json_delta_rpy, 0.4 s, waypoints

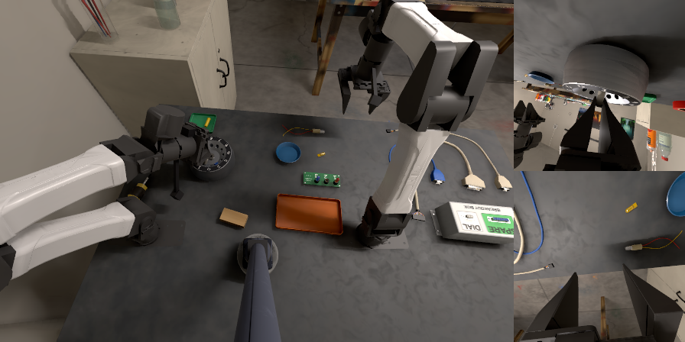R 400 -293 119, -2 -1 -100, 2 100 -1, 75. L 271 153 65, 63 -43 -65, 51 86 -7, 12. Camera -94 1 628, 49 1 -87, 1 -100 0

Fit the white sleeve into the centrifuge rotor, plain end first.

{"right": {"position": {"x": 0.0, "y": 0.1, "z": 0.0}}, "left": {"position": {"x": -2.3, "y": 2.0, "z": -0.3}, "rotation": {"roll": -0.4, "pitch": -0.5, "yaw": 0.1}, "grip": 0.09}}
